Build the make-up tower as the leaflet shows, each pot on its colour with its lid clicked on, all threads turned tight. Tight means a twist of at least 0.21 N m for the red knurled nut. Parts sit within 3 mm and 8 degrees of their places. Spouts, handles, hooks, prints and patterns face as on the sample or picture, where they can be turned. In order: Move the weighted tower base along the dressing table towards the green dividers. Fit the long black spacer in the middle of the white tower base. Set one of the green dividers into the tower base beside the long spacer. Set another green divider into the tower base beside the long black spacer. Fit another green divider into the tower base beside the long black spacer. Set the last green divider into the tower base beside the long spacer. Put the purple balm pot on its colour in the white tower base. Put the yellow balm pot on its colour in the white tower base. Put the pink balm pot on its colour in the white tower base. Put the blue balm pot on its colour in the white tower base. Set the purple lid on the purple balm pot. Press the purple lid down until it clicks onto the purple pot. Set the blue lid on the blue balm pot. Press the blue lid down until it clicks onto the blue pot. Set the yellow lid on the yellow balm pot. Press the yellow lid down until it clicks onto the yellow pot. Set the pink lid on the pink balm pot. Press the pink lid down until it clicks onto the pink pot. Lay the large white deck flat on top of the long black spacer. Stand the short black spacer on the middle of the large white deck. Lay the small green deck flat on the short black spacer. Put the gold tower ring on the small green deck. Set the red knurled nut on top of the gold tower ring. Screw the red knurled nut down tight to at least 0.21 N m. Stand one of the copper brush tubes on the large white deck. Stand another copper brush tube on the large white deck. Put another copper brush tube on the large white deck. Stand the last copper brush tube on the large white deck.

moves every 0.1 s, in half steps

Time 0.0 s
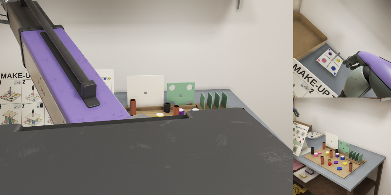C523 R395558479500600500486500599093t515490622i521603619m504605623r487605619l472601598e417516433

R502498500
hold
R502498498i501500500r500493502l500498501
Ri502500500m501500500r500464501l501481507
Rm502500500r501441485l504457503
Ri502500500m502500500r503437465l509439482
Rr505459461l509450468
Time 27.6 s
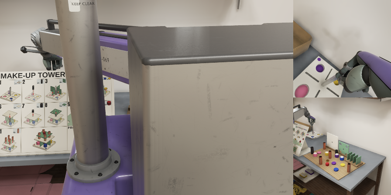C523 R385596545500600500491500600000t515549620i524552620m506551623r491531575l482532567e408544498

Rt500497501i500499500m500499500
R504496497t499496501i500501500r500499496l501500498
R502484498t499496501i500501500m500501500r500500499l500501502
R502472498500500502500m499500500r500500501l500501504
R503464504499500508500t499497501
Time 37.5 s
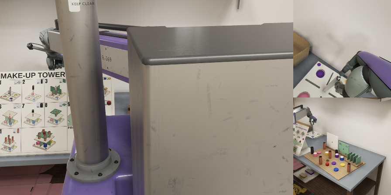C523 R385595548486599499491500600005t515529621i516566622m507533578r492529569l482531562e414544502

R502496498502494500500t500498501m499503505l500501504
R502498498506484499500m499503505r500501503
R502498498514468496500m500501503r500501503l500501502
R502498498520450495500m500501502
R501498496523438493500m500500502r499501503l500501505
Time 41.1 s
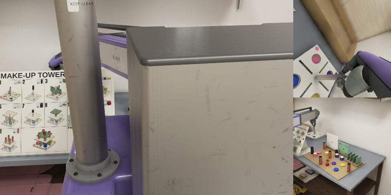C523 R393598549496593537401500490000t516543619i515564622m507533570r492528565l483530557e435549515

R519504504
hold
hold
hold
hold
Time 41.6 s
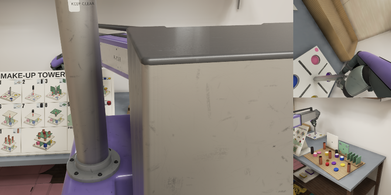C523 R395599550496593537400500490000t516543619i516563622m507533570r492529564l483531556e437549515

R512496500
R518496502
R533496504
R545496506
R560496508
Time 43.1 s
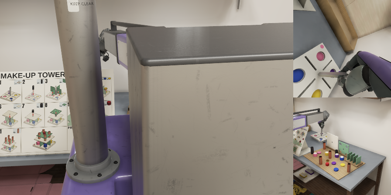C523 R429598554495593537401499489000t516548617i515570623m507533570r492529564l483531556e466548518

R574508512
R575510514t502512493
R570506511
R564502508
R557502505
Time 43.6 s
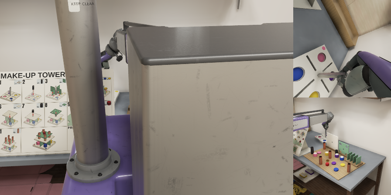C523 R442599557495593537401499489000t518547617i515568623m507533570r492529564l483531556e479549520

R543500504
R533500506500500498500
Rt500517490i506466488
Rt500520489i505469489
hold
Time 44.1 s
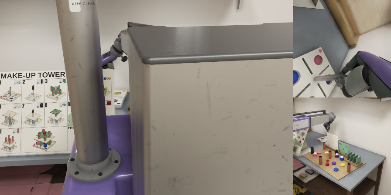C523 R448600558496593537401500489000t518543619i516563622m507533570r492529564l483531556e483550521

R506490497t500522487i505471489
hold
R506490499500498500500
R506490501500496500500
R508490503500492502500
R513490506500488502500
R515490508500484502500
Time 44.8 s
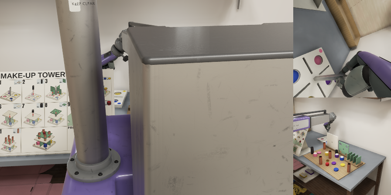C523 R449600558494593537401500483000t519543619i517564623m507533570r492529564l483531556e484550523

R515490510500482500500
R513490510500484500500
R511492509500490500500
R509492505500494502500
hold
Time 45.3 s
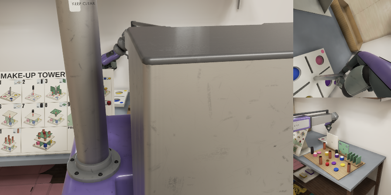C523 R450600560490593536404500473000t521543618i517564623m507533570r492529564l483531556e486550528

hold
hold
R506490501500502500500
R508490503
R511490507500504500500t497522486i504471490
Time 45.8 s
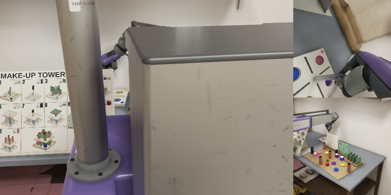C523 R451600560490593536404500473000t520543619i517564623m507533570r492529564l483531556e486550528

R515490508500506502500
R515490508502508502500
R517492508502508502500
R515492508500506500500
R513492506500504500500
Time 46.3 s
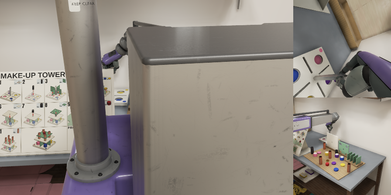C523 R453600562492593536403500478000t519543618i516563622m507533570r492529564l483531556e488550528

R511492507
hold
hold
Rt497522487i504473490
hold
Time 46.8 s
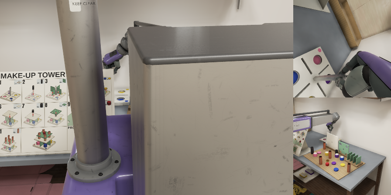C523 R454600562492593537402501478000t519542619i517562622m507533570r492529564l483531556e489550528

R504492499500502502500t498524486i504474491
R506490499
R514490500500502500500t498525484
R520490501500504500500
R528490500
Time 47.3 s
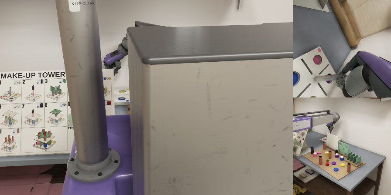C523 R456600562493593537402500480000t517543618i515563622m507533570r492529564l483531556e490550528

R530490500500504500500
R530492500500504500500t501524485i505472490
R524492499
R518494500
R512494500t501522487i505469489
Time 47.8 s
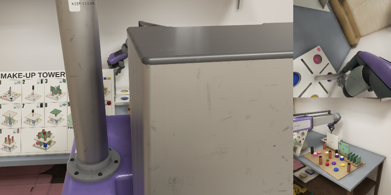C523 R460600562493593537402500482000t516545617i515566623m507533570r492529564l483531556e494549527

hold
hold
hold
R510492499500502500500
R516492500
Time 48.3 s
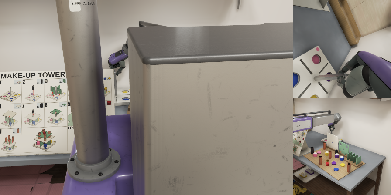C523 R461600562493593537402500482000t516545617i517566623m507533570r492529564l483531556e495550527

R528492498500504500500t502521487
R540492497
R554494497500504500500
R563496500i504466488
R567500501500504498500
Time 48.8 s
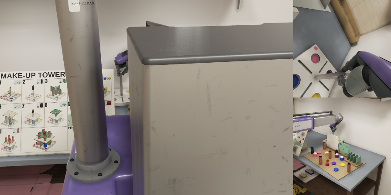C523 R471599561493593536401499484000t516547616i517568623m507533570r492529564l483531556e502549526

R565496506
R566498511502506500500t502513493i505462486
R568504513
R572508513502506498500
R572512513499506496500
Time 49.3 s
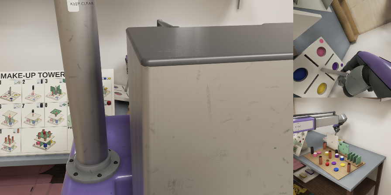C523 R484597562493592538401498487000t515547617i514571623m507533570r492529564l483531556e514548526

R572512511499506494500
R571514507499506494500
R573516504
R571516505499506494500
R569516503
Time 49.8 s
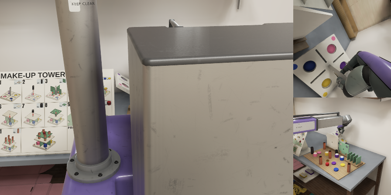C523 R498597563494592538401498490000t516543619i514570623m507533570r492529564l483531556e527548526

R567516501499504494500
R566514499499504494500
R569514501499506494500
R569516501497506494500
R567514501497506496500
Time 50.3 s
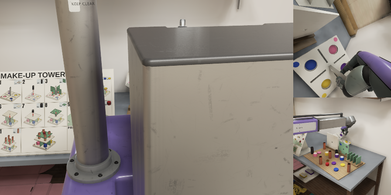C523 R513597563496593538400498494000t518544619i515570623m507533570r492529564l483531556e538548525

R561516502
R555514503499504494500
R543514502
R531514502
R518514502
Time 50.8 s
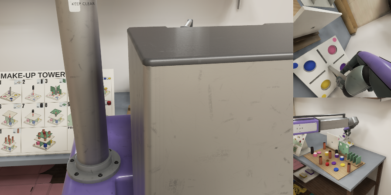C523 R521597563496592538400498495000t518544619i515569623m507533570r492529564l483531556e546548525

R514514502
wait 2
R508510503499502492500
R504508501499502490500
R494506501500502484500
R486506502499502480500
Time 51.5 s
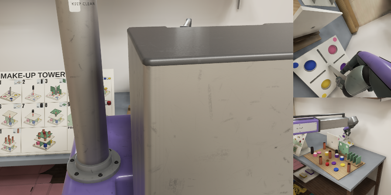C523 R520597563500593538400502496000t518543619i515569623m507533570r492529564l483531556e543547524

R478508501501502474500
R476510501500502470500
R472512502500502468500t501519490i507463487
R470514502500502468500
R472516502502502467500
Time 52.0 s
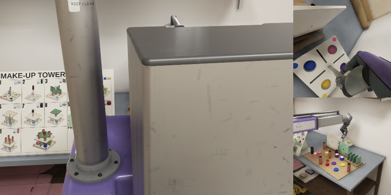C523 R511598563521590538403524496000t518543619i515569623m507533570r492529564l483531556e526544524

R472518500502502467500
R473516497500500468500
R476514499500500472500
R480510499501502476500
R484506498501502478500t499519489
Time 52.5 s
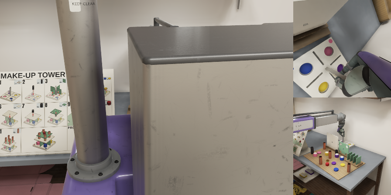C523 R505603564542583538411546496000t520541620i515565623m507533570r492529564l483531556e509546524

R486506498502500482500t499522487i506468489
R486506498500500488500i505472489
R488506498501500490500t498525486i505474490
R490506499501502492500
R492504499
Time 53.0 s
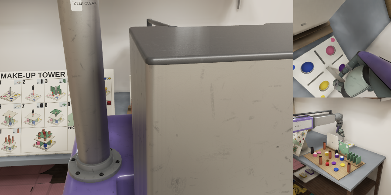C523 R503604563550578538417555497000t521534621i516558621m507533570r492529564l483531556e502547524

R494502499499500496500i504478492
R494502499
hold
hold
R500502498
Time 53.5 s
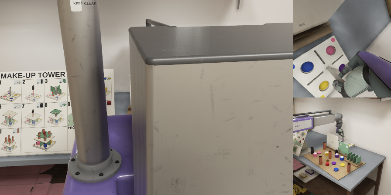C523 R502604563550577539417556497000t521533621i516557621m507533570r492529564l483531556e501547523

R506500499
R518500500t497530485i504479492
R528500500
R540500501
R550500499
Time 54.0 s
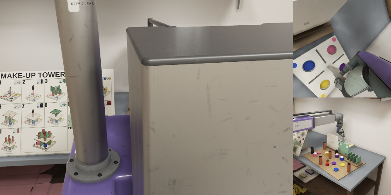C523 R505604563549578539417555496000t519541619i515566623m507533570r492529564l483531556e504547523

R559502500499504496500t499522488i506467487
R563504500
R562504498
R558504496
R556504497
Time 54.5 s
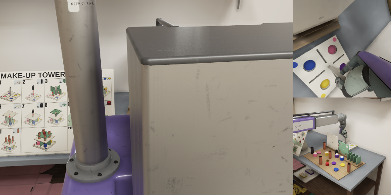C523 R515604563550578538416555497000t519542619i515567623m507533570r492529564l483531556e513546523

R552502499
R542502498
R534502500
R524502499499502496500
hold
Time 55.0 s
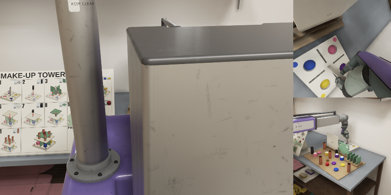C523 R521604563550578538416555497000t519542619i515567623m507533570r492529564l483531556e518546523

R516502498
R514502498499502496500
hold
R512502498
R516502498
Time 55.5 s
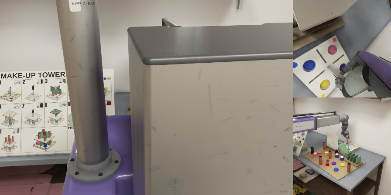C523 R522604563550578538417555498000t519540619i515565623m507533570r492529564l483531556e519546523

R526502497t500522489i506467488
R538500495
R552502493
R566502493t500520489i507465487
R570502493499502496500
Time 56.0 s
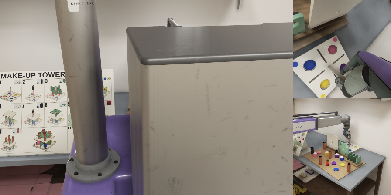C523 R530604562550578538416555498000t519542619i515567623m507533570r492529564l483531556e525546522

R572504493
R572502493
R578508494
R570502495
R570502493
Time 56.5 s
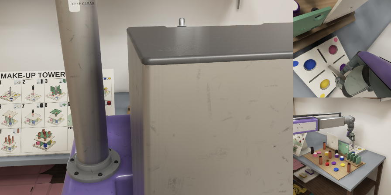C523 R543604561550578538416555498000t519542619i515568623m507533570r492529564l483531556e537546522

R568502493
R562502494499502496500
R550502495
R540502495
R526502497499502496500
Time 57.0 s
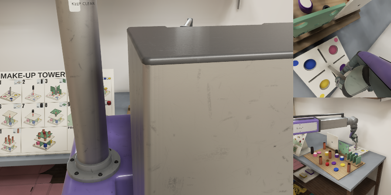C523 R553604560550578537417555498000t520542619i515568623m507533570r492529564l483531556e545546521

R522502497
hold
hold
hold
R516502498
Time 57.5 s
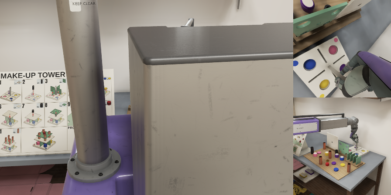C523 R554604560551578537417555498000t520541619i515566623m507533570r492529564l483531556e546546521

R524500497
R536500495
R550502495499502496500
R566502493
R576504494499504496500
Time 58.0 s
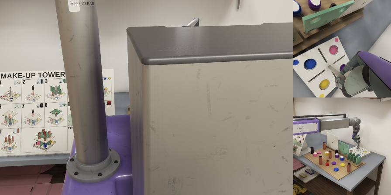C523 R562604560551578537417555499000t520542619i515567623m507533570r492529564l483531556e552546521

R576502492
R574502494
R574502492499502496500
R574500492
R576502492
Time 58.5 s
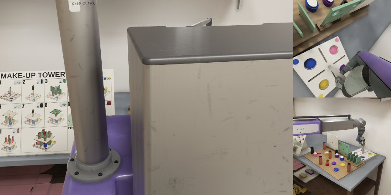C523 R577604559551578536417555499000t520542619i515567623m507533570r492529564l483531556e565547520

R574502494499502496500
R568502493499504496500t499519490
R562502494
R550502493
R536502495
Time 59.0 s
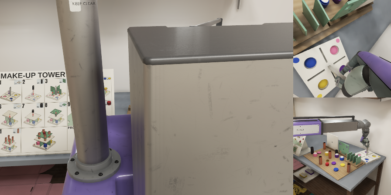C523 R588604558552578536417555500000t520543619i515567623m507533570r492529564l483531556e576547520

R524502495
hold
hold
hold
hold
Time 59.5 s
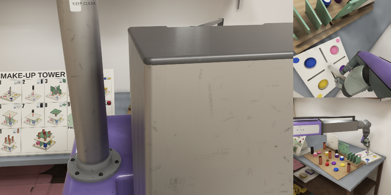C523 R590604558552578536417556501000t521542619i515567623m507533570r492529564l483531556e577547520

R506500497t499510495i503481496r500500499
R498498498t500501500i500501500r500500501l501500500
Rt500500499r499500500l499500500
Rt499501499i499503500r500500499l499500500
Rt499501499i500502500r500500499l500500501
Rt499500499i500502500l501500500
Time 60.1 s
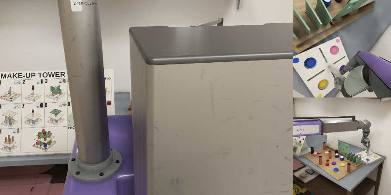C523 R590604558553577535417556501000t521539620i515569623m507533570r492529564l482531556e576547520

Rt499496500i500505500m500500501r500500501l501500501
Rt496487501i500507500m500502505r500500503l500501504
Rt494484502i500505500m500501510r499501510l500500507
Rt495488502i500501500m499502512l500500510
Rt497495501i500498500m500501507l500500506
